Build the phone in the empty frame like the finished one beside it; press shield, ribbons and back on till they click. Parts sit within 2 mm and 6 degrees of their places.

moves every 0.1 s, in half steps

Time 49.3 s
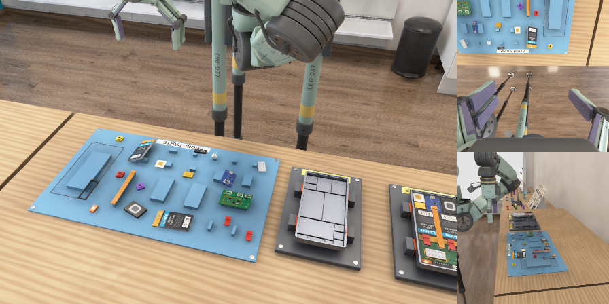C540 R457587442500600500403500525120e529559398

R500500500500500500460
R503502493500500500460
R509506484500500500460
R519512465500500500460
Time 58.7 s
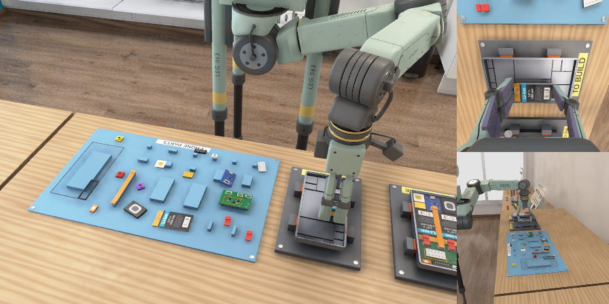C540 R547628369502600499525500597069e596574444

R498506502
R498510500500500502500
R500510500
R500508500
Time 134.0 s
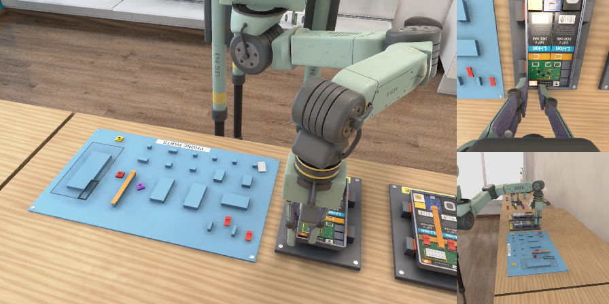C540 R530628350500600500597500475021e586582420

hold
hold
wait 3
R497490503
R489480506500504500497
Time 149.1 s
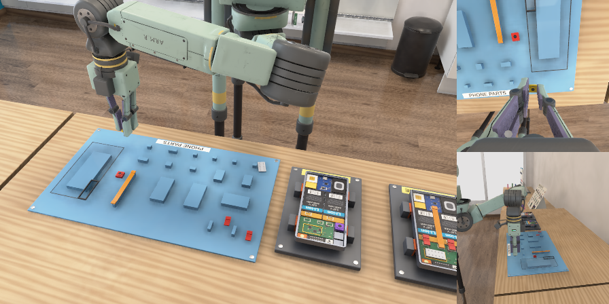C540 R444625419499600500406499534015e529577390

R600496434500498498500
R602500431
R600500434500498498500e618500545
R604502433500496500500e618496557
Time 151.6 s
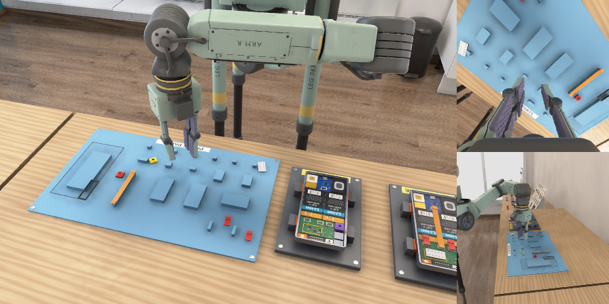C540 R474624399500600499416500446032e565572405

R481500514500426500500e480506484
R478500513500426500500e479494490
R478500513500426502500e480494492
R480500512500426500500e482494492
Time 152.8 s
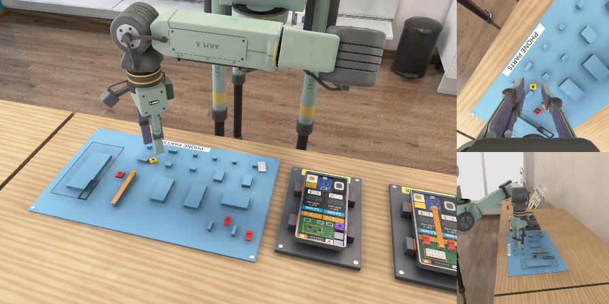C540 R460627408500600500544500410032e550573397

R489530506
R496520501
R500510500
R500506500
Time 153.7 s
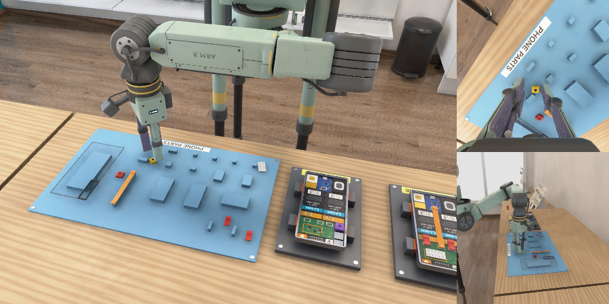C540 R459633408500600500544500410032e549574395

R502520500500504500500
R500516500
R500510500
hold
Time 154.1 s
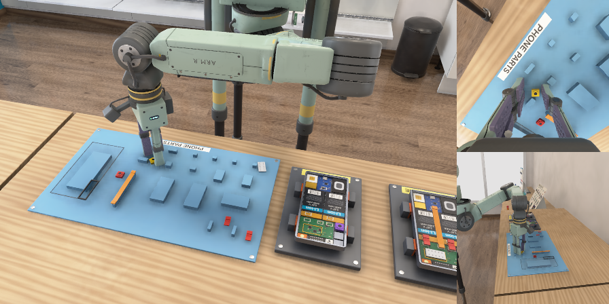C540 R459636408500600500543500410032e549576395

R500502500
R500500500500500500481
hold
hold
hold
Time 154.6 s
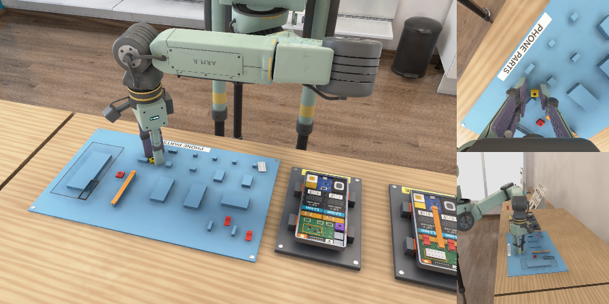C540 R459636408500600500543500410018e549576395

hold
hold
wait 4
R500494500
R500484500
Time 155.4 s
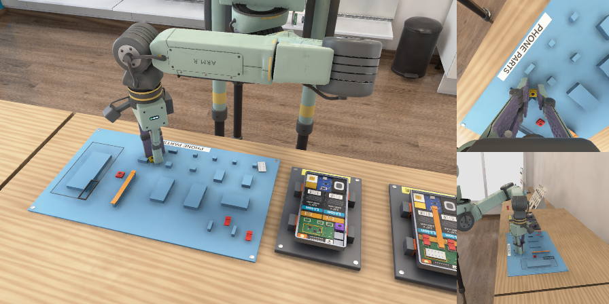C540 R459635408500600500543500410014e549576395

R503462497
R514446491
R545450472500506500500
R578466451500512500500
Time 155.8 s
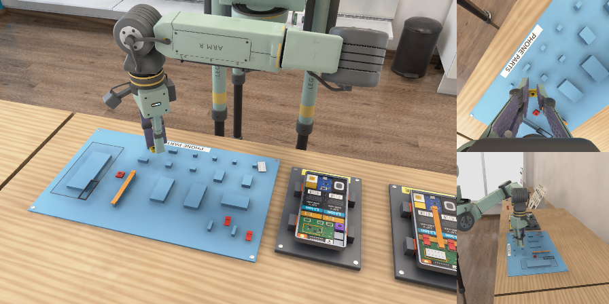C540 R463626406500600500542500409014e553573398

R595486439500518500500
R602496433500522500500
R603502435500524500500e585522554
R603502435500526498500e578510559
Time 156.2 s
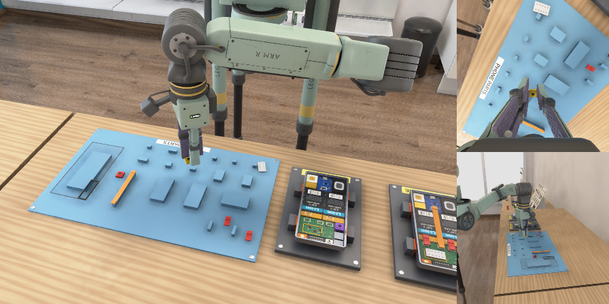C540 R484624393499600501528501404014e572580407

R603500435500528498500e567494564
R602500433500528498500e559500559
R602500433498528498500e550502555
R603502435498528498500e542498552
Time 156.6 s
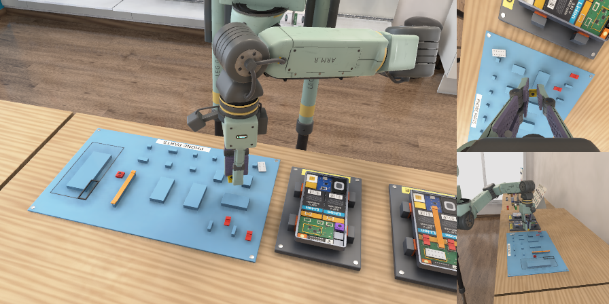C540 R506624379500600500508500400014e585581420

R601500436500528498500e534502544
R601500436500526498500e524494538
R602500433500526500500e520490535
R601500436498524498500e515498523
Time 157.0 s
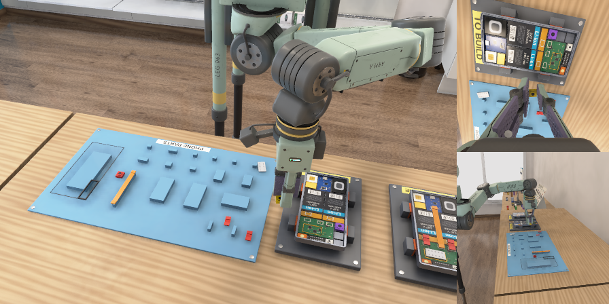C540 R528624366499600501489501401014e591580428

R595500439498522498500e510512510
R588502444500518498500e507514505
R572508454500512498500
R550512467498506498500
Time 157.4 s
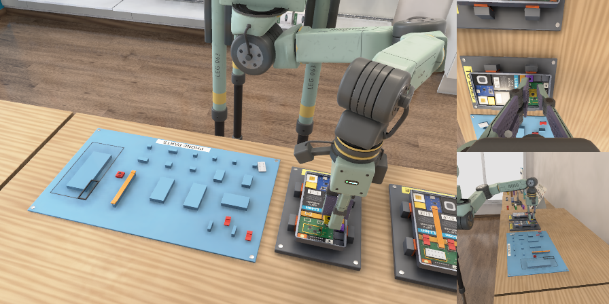C540 R546625355500600501476501403014e593583430

R524516481498504498500
R509514492
R500512498
R500508500
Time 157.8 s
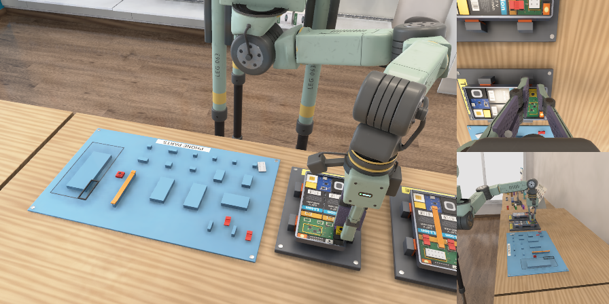C540 R550628352500600500475500403014e593585430

hold
hold
R498500500
hold
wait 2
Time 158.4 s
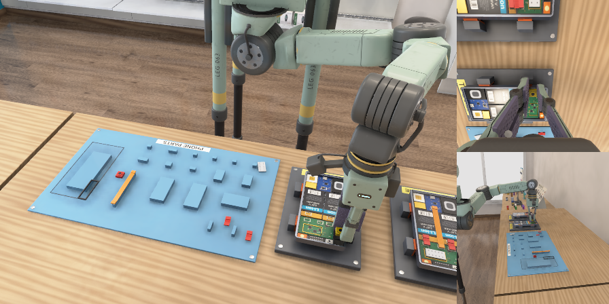C540 R550628352500600500475500403014e593585430

R500500500500500500505
hold
hold
hold
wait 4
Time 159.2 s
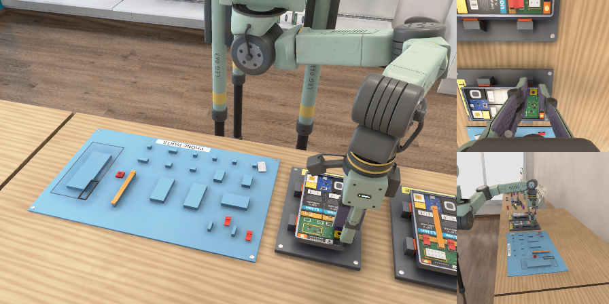C540 R550628352500600500475500403020e593585430

R496490501
R489482504500500500503
R464480514
R438486525
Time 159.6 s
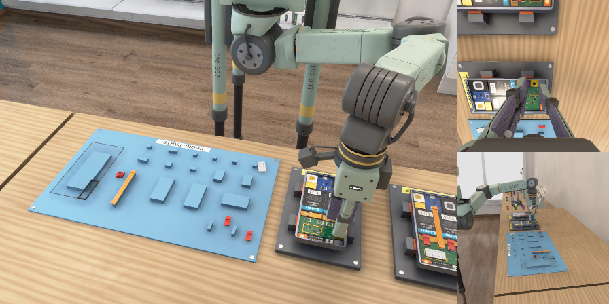C540 R545625354500600500475500403023e592583429

R410492537500498500500
R391496546
R383500547
R387500544
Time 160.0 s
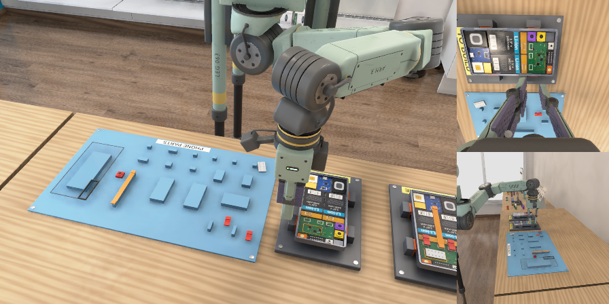C540 R522624363501600499475500403023e588580425

R383500547500498502500
R383498547
R385500547
R387500546502498502500
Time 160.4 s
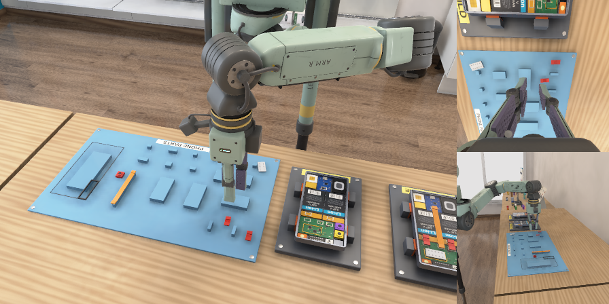C540 R498624373501600499476500403023e579575415

R385500547
R383500547
R385500547e421500443
R383500547500498502500e414510441
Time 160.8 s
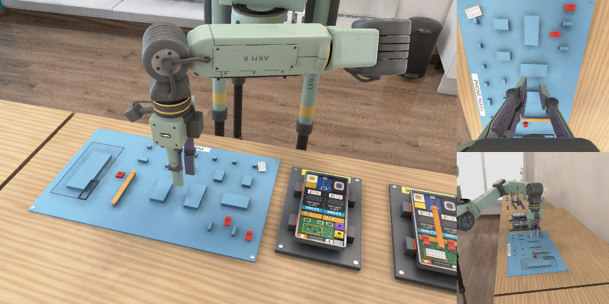C540 R473624383501600500477500403023e563572404

R385500547e405500448
R387500546
R391502546e400504462
R404506539e407522465
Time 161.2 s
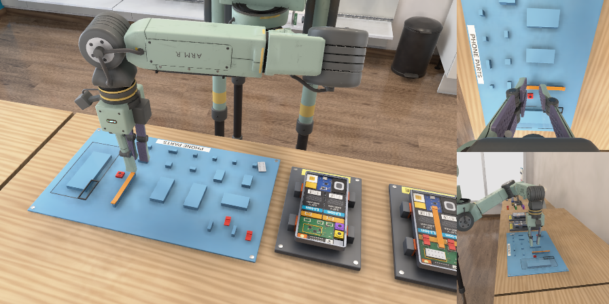C540 R450625392501600500478500402023e542572394

R430522527e431526474
R457534517e460520484
R483532508
R496522501
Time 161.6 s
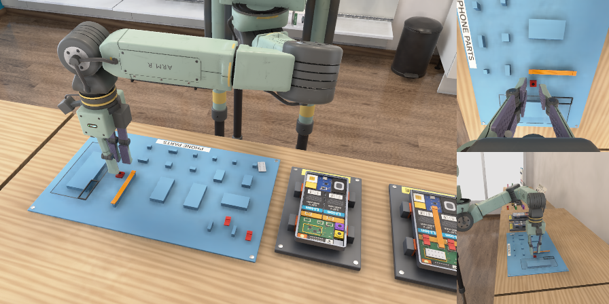C540 R442630395500600500478500402023e532576390

R502512498500498500500
hold
R500502500
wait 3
R500508500500498500500
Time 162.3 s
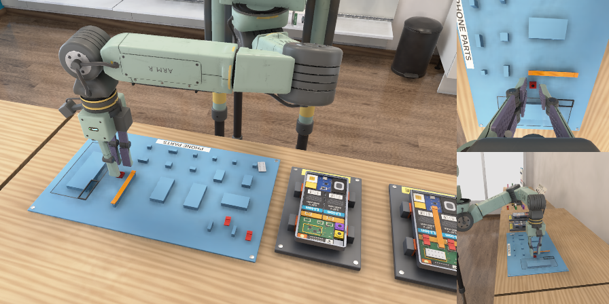C540 R442632395500600500479500402023e532577390

R500516500500494500500
R500520500
R500514500
R500510500
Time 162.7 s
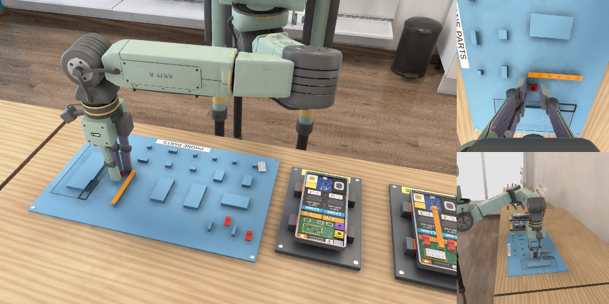C540 R442635395500600500482500402023e532578390

hold
R500502500
R500500500500500502490
hold
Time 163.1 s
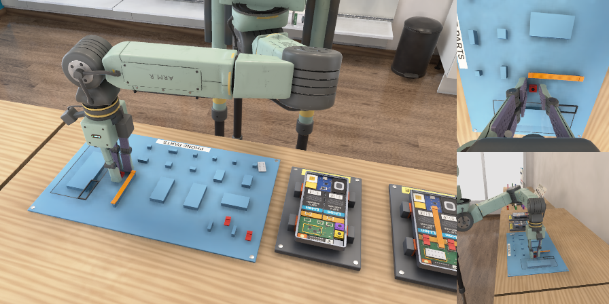C540 R442636395500600500482500402021e532578389

hold
hold
hold
hold
R500494500
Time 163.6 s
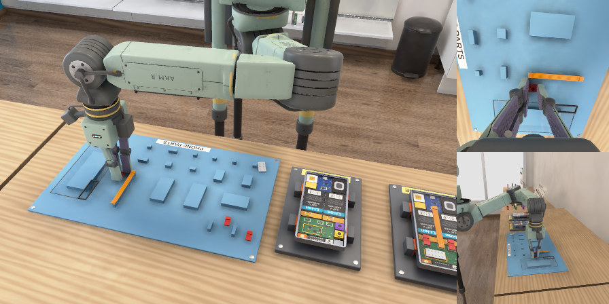C540 R442635395500600501482500402015e532578389

R500484500
R504464499
R513448493
R544452478
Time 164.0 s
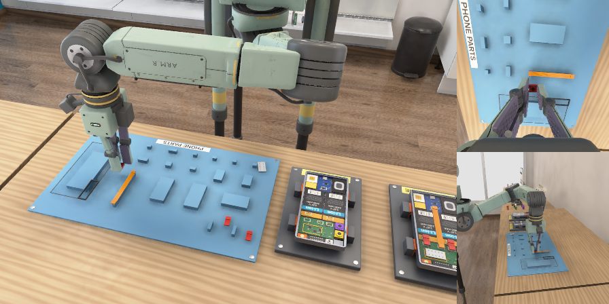C540 R444627394499600500482500402015e533575391

R578466465
R601482454500502498500
R606494451
R604502451500502500500
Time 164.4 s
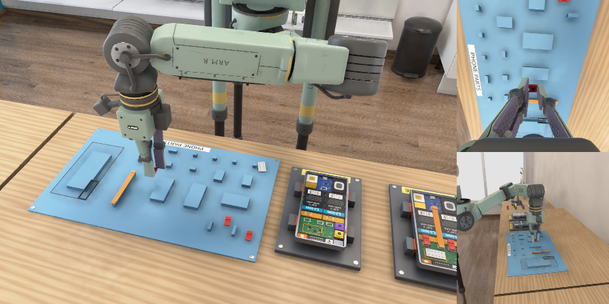C540 R465624385500600500481500402015e551576396

R604502451500502500500
R605500453
R608500451500502498500
R606502451500504498500e570506549
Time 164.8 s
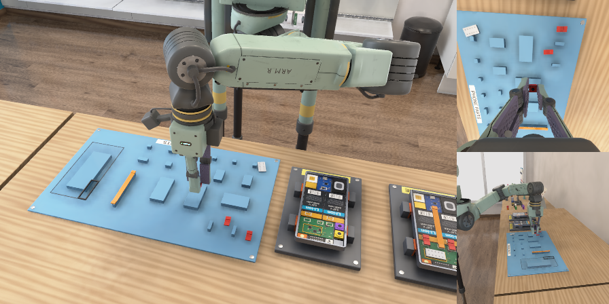C540 R487624375499600500479500402015e569581404

R604500451e561488555
R604500451500502500500e556496552
R605500453500502500500
R604500451
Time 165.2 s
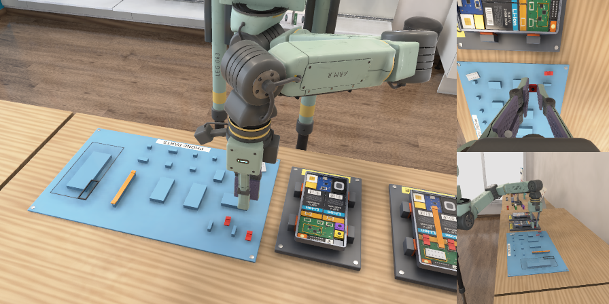C540 R509624365499600500477500403015e581582415

R604500451500502498500e534486546
R604500451e527482541
R604500451500502498500e523494532
R599502455
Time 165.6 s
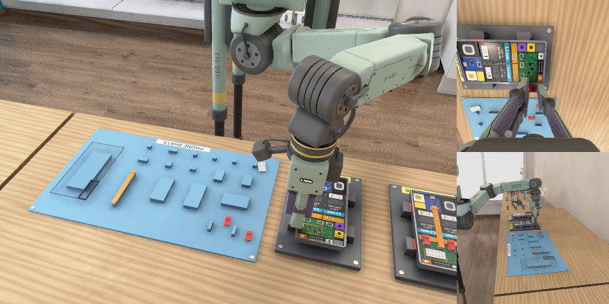C540 R532624355499600501476501403015e587581423

R589502459500502500500
R573506466
R552512477
R528516486
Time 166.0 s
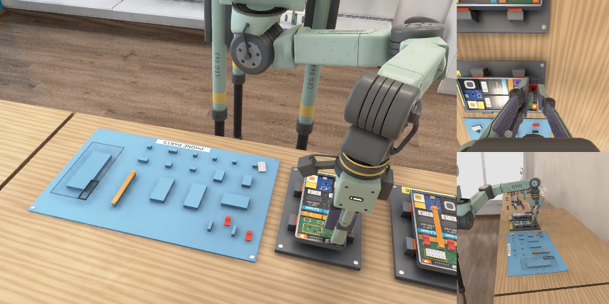C540 R546626349499600501475501403015e590583425

R509514494
R500510498
R498508500
hold
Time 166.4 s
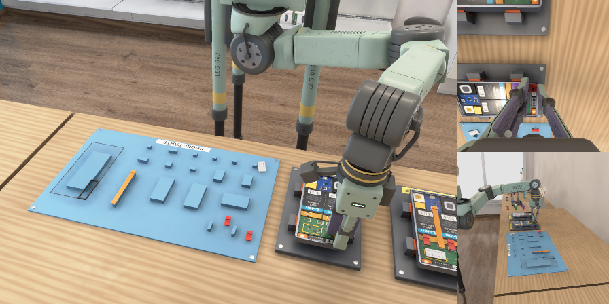C540 R546628349499600501475501403015e590584425

R500502500
hold
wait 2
R500500500500500500505
hold
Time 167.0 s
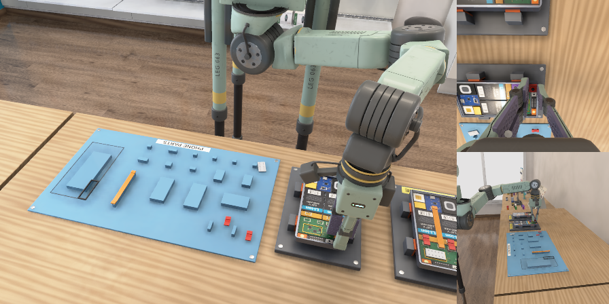C540 R546628349499600501475500403016e590584425

hold
hold
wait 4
R498490502
R494480509
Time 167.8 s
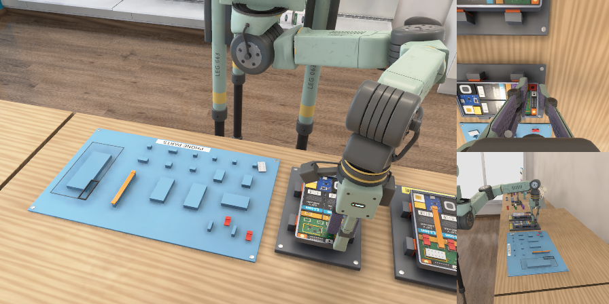C540 R546628349499600501475501403020e590584425

R482478532500498500500
R469484558500494500517
R456492583500488498500
R449496597500484498500
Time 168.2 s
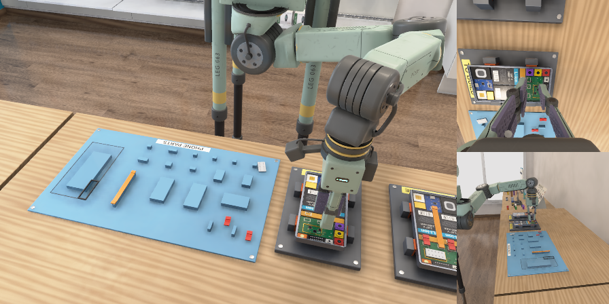C540 R540624359500600500479500402025e593581431

R443500606500482500500
R443500606500480502500
R445500606502480502500
R445500606502480502500
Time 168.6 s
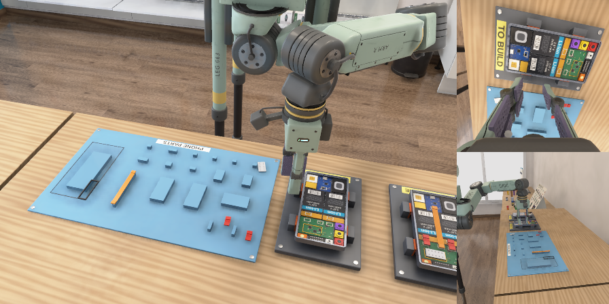C540 R528624381500600499493499400037e596578440

R446502601502482500500
R450508592502486500500
R465522565502492502500
R479532537
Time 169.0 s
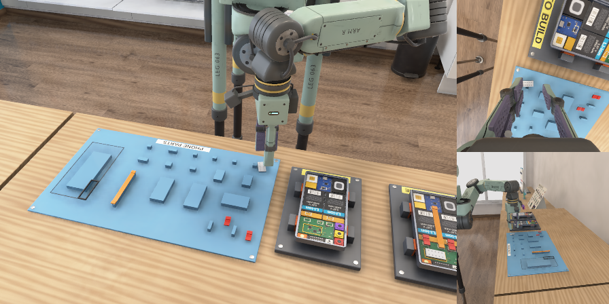C540 R518626399501600499503499400037e596574444

R489530517
R495522507
R500512502
hold
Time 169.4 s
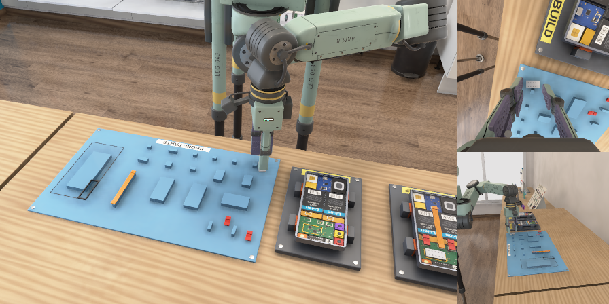C540 R517631402500600500503500400037e597576444

R500502498
hold
hold
hold
R500508500
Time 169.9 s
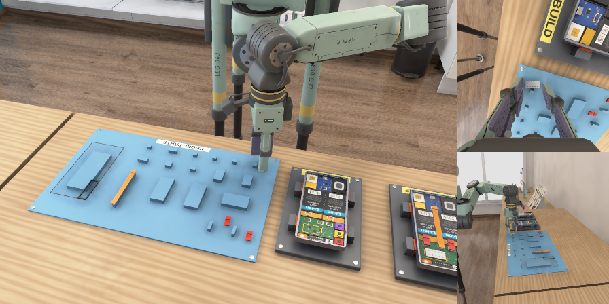C540 R517631402500600500503500400037e597576443

R498518500
R498520500
R498518500
R500510500
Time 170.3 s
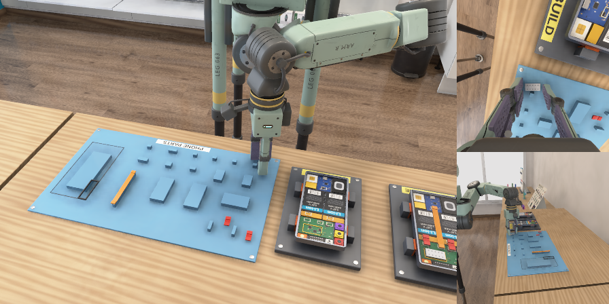C540 R517635402500600500503500400037e597577443

R500506500
hold
hold
R500500500500498500491
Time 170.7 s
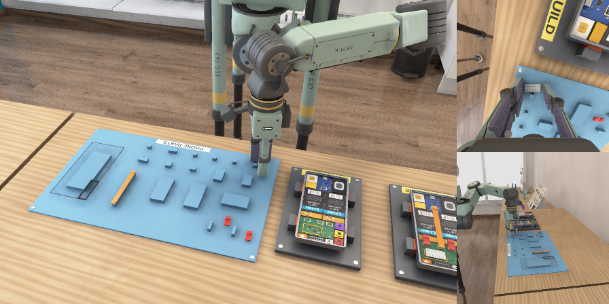C540 R517636402500600500503500400037e597578443

hold
hold
hold
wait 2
R500494500
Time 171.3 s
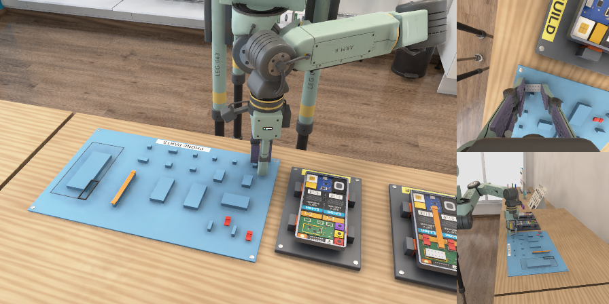C540 R517636402500600500504500400030e597578443

R502484500
R502464498
R504450489500498500500
R516452460500478500500
